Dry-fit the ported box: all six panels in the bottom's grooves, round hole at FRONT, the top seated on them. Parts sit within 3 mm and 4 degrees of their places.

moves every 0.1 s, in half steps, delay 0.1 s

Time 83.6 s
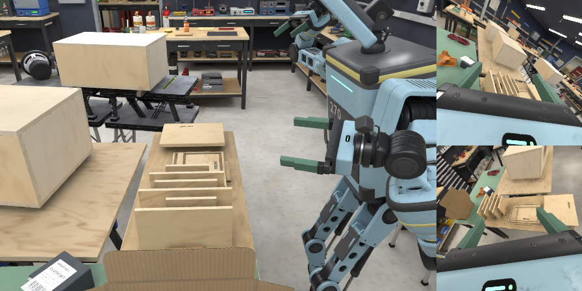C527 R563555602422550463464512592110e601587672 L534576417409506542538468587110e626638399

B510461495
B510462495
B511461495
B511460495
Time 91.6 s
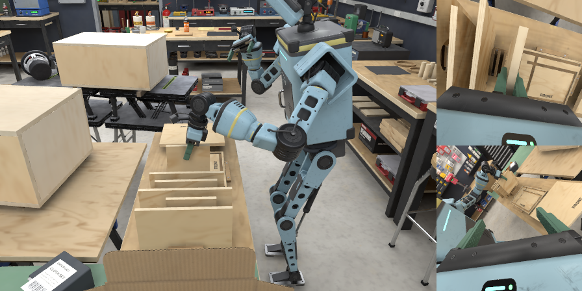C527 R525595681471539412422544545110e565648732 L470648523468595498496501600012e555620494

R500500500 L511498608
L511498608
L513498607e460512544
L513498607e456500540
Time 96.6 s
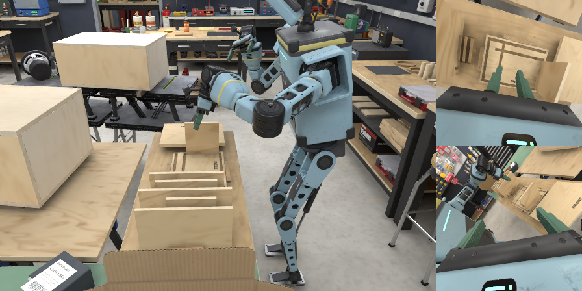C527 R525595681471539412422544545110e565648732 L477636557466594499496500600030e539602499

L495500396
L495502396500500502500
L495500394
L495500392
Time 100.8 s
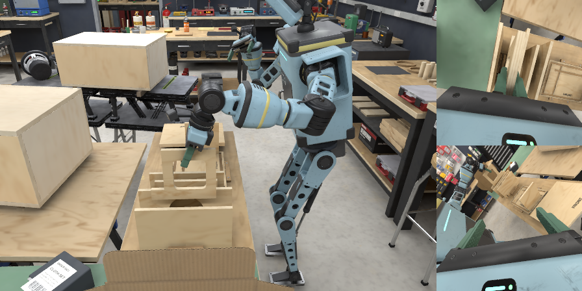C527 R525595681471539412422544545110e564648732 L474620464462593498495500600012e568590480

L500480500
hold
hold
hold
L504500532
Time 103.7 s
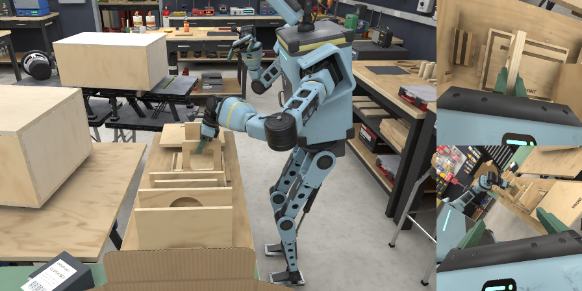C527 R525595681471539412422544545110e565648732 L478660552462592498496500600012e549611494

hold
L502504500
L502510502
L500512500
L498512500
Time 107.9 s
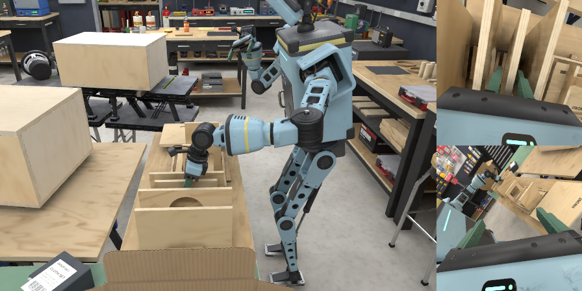C527 R525595681471539412422544545110e565648732 L470663489465594499496500600030e565602483

hold
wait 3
L500500500500500500470
hold
hold
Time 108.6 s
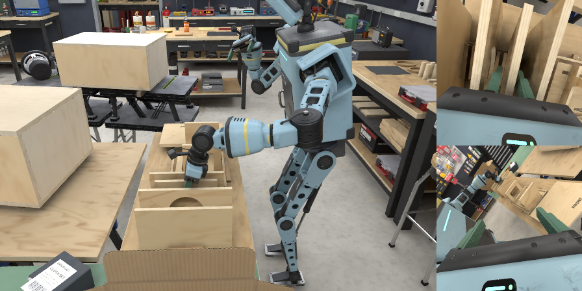C527 R525595681471539412422544545110e565648732 L470665489465594498496500600029e564602483

hold
hold
hold
L500484500
L500458500
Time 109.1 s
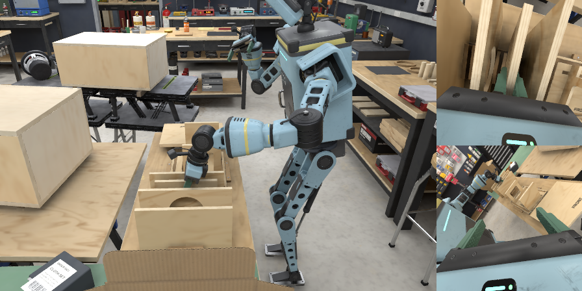C527 R525595681471539412422544545110e565648732 L470665489465594498496500600012e564602483

L498426500
L500406500
L500394500
L498392500
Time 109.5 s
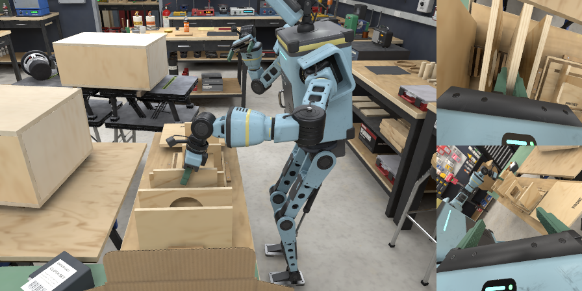C527 R525595681471539412422544545110e564648732 L470651489465594498496500600012e565598482

L498390500
L498390500
L498402500498500500500
L498422500
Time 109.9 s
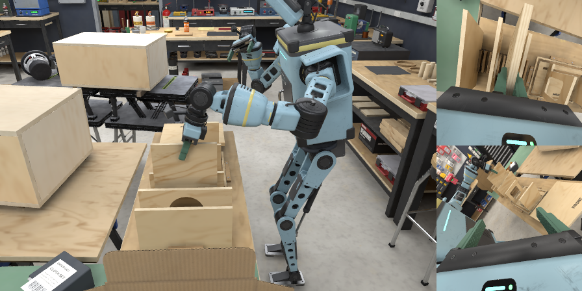C527 R525595681471539412422544545110e565648732 L470627489465594499496500600012e563593482

L500452500
L500480500
hold
hold
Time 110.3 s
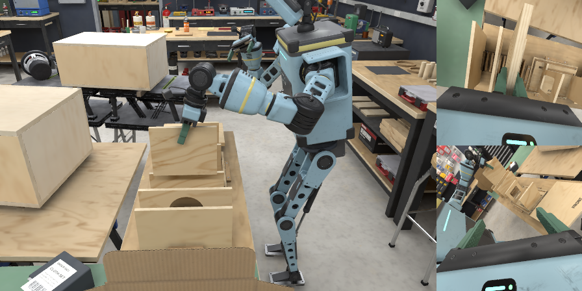C527 R525595681471539412422544545110e565648732 L470616489465594498496501600012e561591483

hold
L504496530
L507494562
L510492586
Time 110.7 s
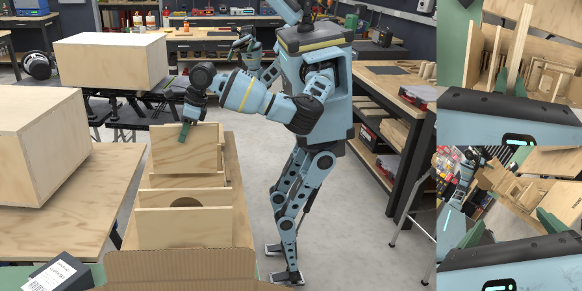C527 R525595681471539412422544545110e564648732 L470615493465594498496501600012e560591483

L513492597e486496507
L513492603502500500500
L513494603
L513502601
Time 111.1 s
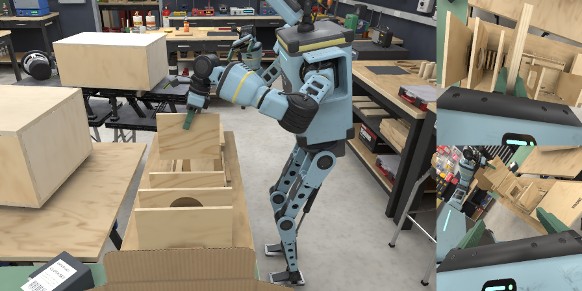C527 R525595681471539412422544545110e565648732 L472614514465594498496500600012e557591485

L511514596
L508546572
L506578544
L505596518
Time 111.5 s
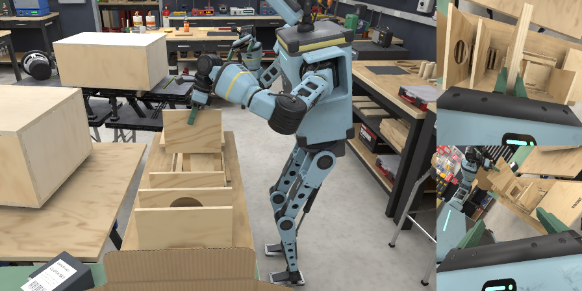C527 R525595682471539412422544545110e565648732 L474621533465594498496500600012e550594489

L502602502
L500602498
L502598500
L502586502
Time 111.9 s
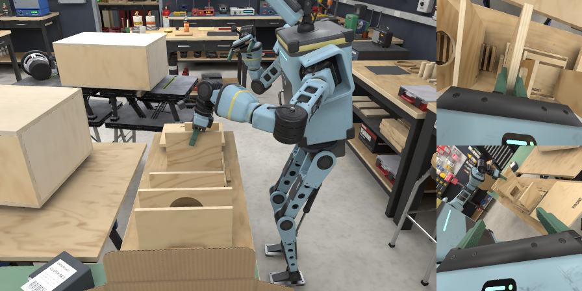C527 R525595681471539412422544545110e565648732 L474644534465594498496500600012e553601488

L502570500e504516502
L500552500
L500538500
L502520500
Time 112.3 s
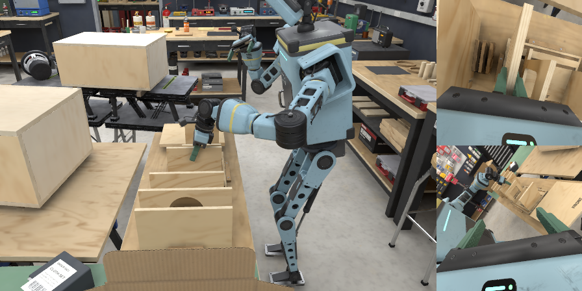C527 R525595681471539412422544545110e565648732 L474659534465594498496500600012e554606489

hold
hold
hold
L500504502
L500510502
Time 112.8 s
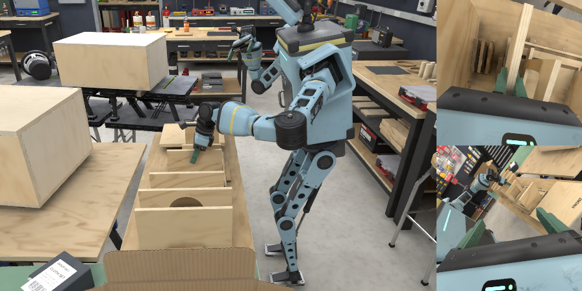C527 R525595681471539412422544545110e565648732 L474660534465594498496500600012e555607489

L502512502
L500510500
L500510500
L502510500
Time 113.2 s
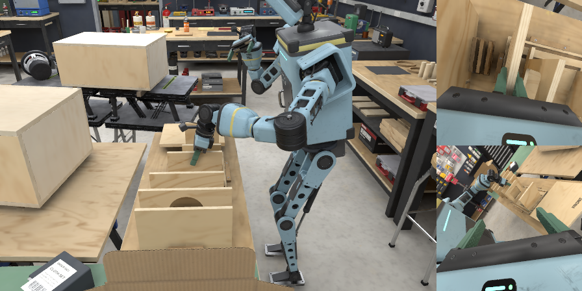C527 R525595681471539412422544545110e565648732 L474663534465594498496500600012e555608489

L502506500
hold
hold
L500502500500500500518
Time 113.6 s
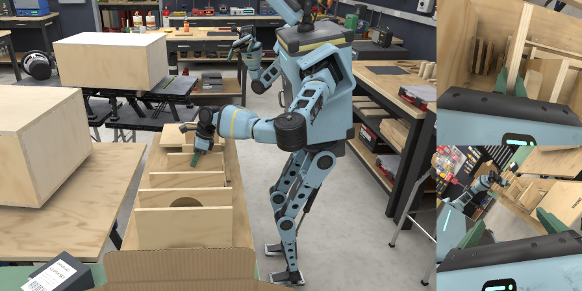C527 R525595681471539412422544545110e565648732 L474664534465594498496500600012e555608489

hold
hold
hold
L500484500
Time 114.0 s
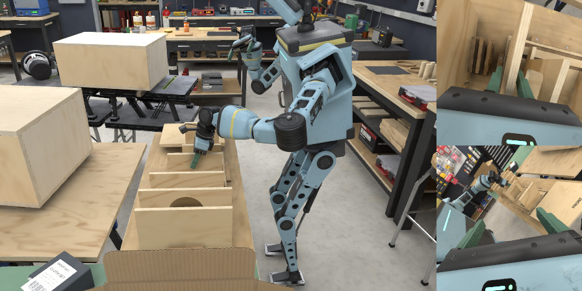C527 R525595681471539412422544545110e565648732 L474665534465594498496500600030e555608489

L500454500
L498426500
L498408498
L497406486
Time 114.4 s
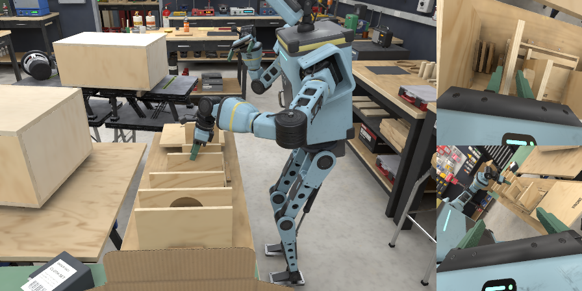C527 R525595681471539412422544545110e565648732 L474653534465594498496500600030e554606488

L494414462
L489440434
L486470413500500498500
L483492401
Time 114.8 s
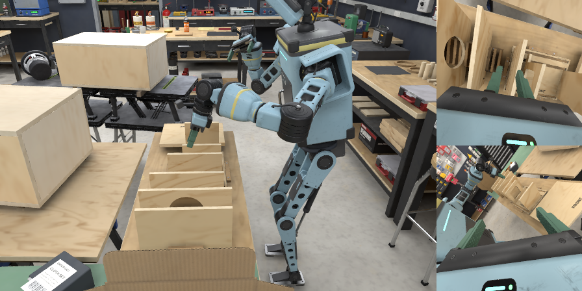C527 R525595681471539412422544545110e565648732 L473637523465594498496500600030e556599486

L481502401
L486520415500500498500e518492491
L491548440e514500493
L494566466
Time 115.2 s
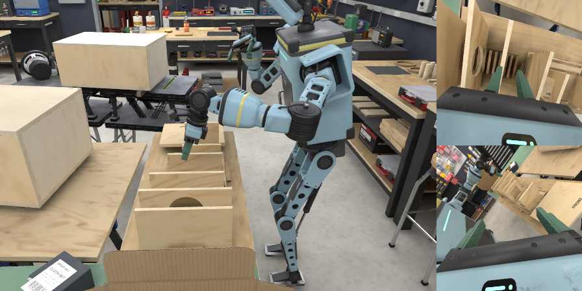C527 R525595681471539412422544545110e565648732 L470640504467594499496500600030e561597484

L499574488
L500566500
L500564502
L500558502
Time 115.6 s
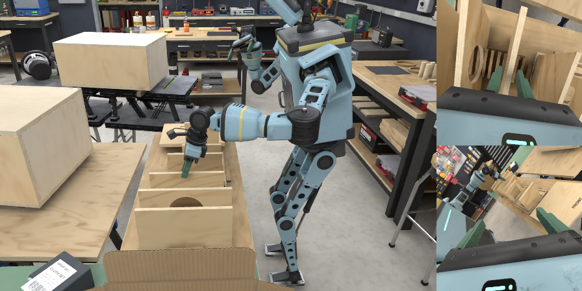C527 R525595681471539412422544545110e564648732 L469655501467594499496500600030e562600483

L502552500
L502536500
L500516500
hold
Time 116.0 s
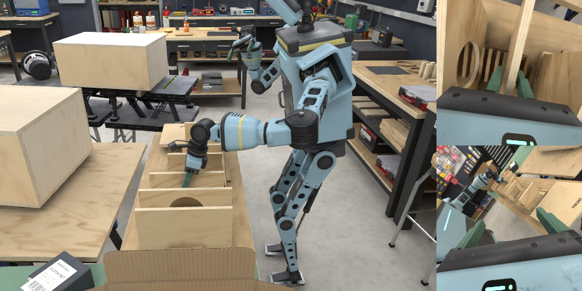C527 R525595681471539412422544545110e564648732 L469664501467594498496500600030e562604484

hold
hold
L500498500500500500470
hold
hold
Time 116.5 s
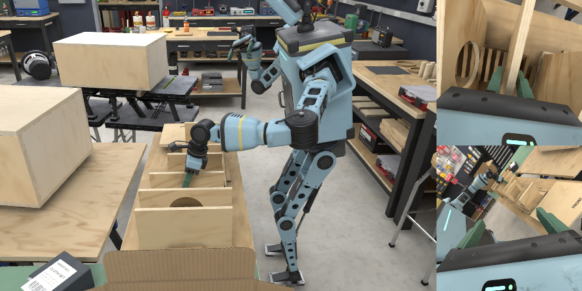C527 R525595681471539412422544545110e564648732 L469665501467594498496500600022e562604484

L500500500
L500486500
L500458500
L498426500
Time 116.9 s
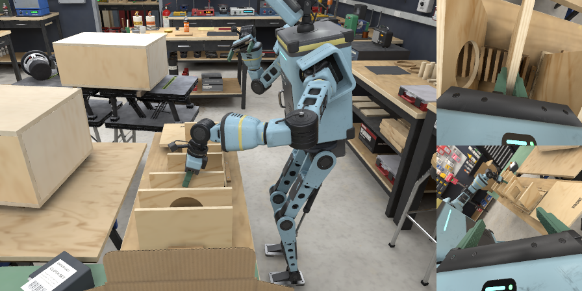C527 R525595681471539412422544545110e564648732 L470664501467594498496500600012e562604484

L498404502
L500394500
L498390500
L498390500
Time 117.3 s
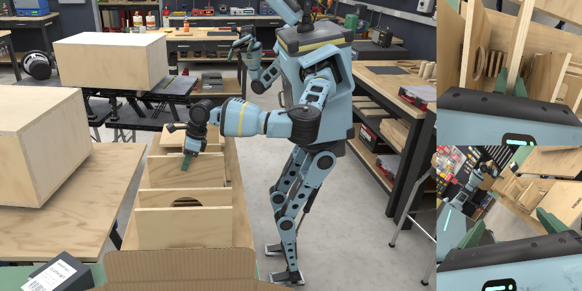C527 R525595681471539412422544545110e564648732 L469645501467594498496500600012e562599483

L498390500
L500402500
L500422500e486474505
L498450500
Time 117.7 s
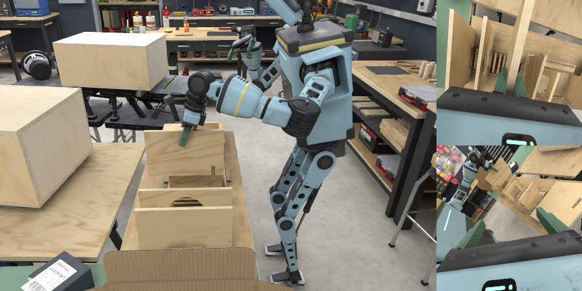C527 R525595681471539412422544545110e564648732 L470622501467594499496500600012e559593484

L498478500
L500496502
hold
hold
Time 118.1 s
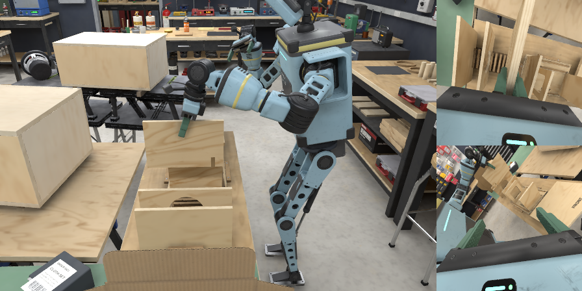C527 R525595681471539412422544545110e564648732 L469616501467594499496500600012e557591485

L497496518500510500500
L492496538500522500500
L489494555500530500500
L489494561500534500500
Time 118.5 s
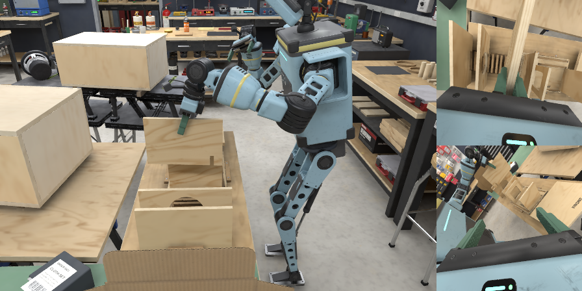C527 R525595681471539412422544545110e564648732 L468616506467594502507500600012e556591485

L489494563500536502500
L489494563500536502500
L489494565500536500500
L487492565500536500500
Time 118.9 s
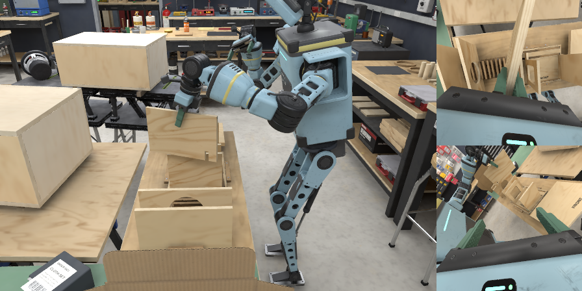C527 R525595681471539412422544545110e564648732 L465615520468594511534501594012e550592489

L487492563500536500500
L489494563502536500500
L491494563502534500500
L491494563500534500500
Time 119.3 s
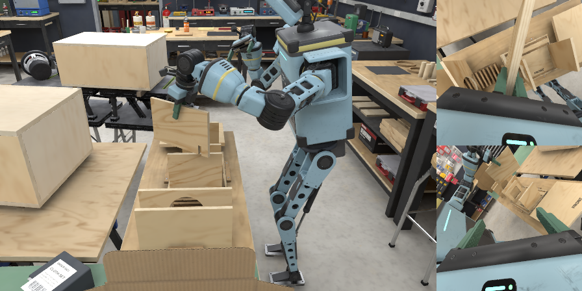C527 R525595681471539412422544545110e564648732 L462614534473594519558500581012e543592494

L489494563500536500500
L489494563500536500500
L491492563500536500500
L491492563500536502500
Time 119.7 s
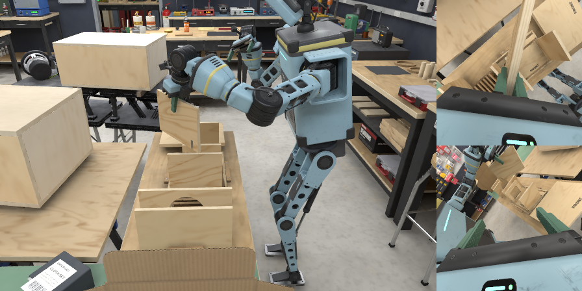C527 R525595681471539412422544545110e564648732 L460613548479594526578500562012e535592501

L489494561500536502500
L489494561500536500500
L491494563500536500500
L491494563500534500500
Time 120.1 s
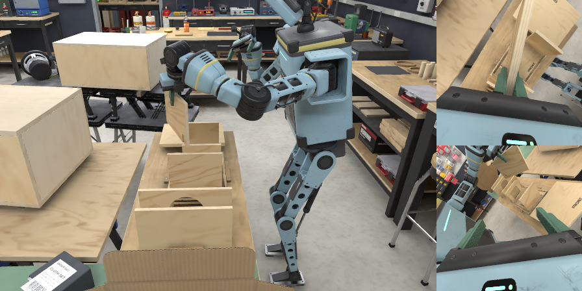C527 R525595681471539412422544545110e564648732 L457612562487594530592501538012e527591510

L491494561500534500500
L493498558500534500500
L496526548500530500500
L502558534500524500500
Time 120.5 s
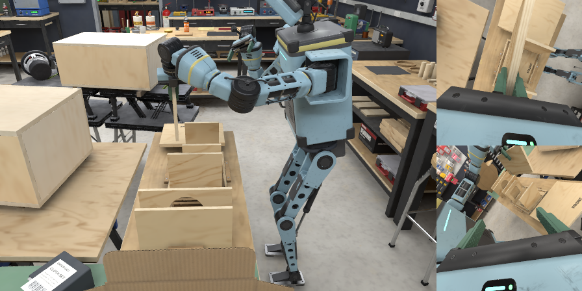C527 R525595681471539412422544545110e564648732 L455612575495595532599501513012e520590521

L507584516
L510596499
L514602493502500500500
L514598495
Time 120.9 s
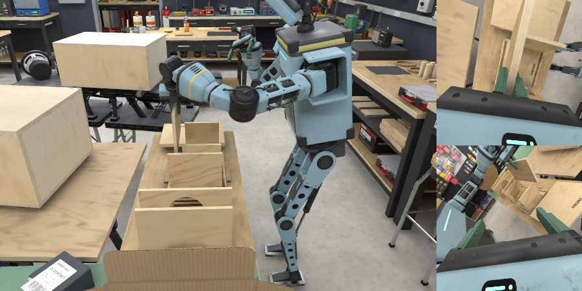C527 R525595681471539412422544545110e564648732 L456631577498595532600501505012e521598522

L512586495
L508570498
L504552498
L502538498
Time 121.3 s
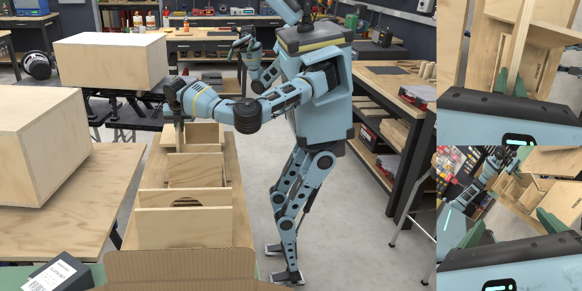C527 R525595681471539412422544545110e564648732 L458650577498594533600501505012e524608519

L502520500
hold
L500498500
hold
hold
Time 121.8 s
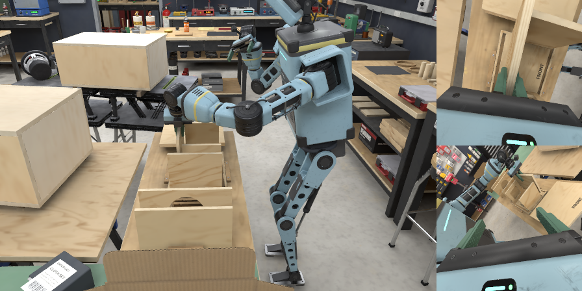C527 R525595681471539412422544545110e564648732 L458654577498594533600501505012e525610519

L508500500498500500500
L512502499
L510506499498502500500
L504508500
